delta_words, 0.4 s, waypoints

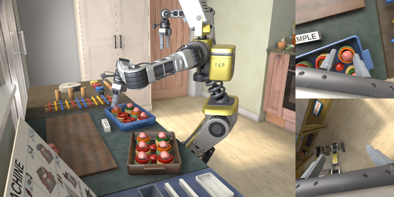R 112 192 1762, 0 100 0, 38 0 92, 110. L -181 424 1266, -26 97 3, 10 0 100, 47. Base. Camera 502, -1 30 95, 100 2 0

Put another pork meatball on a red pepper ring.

R right 0 L left 73 up 17 near 136 ccw 2 tipleft 2 B500500500
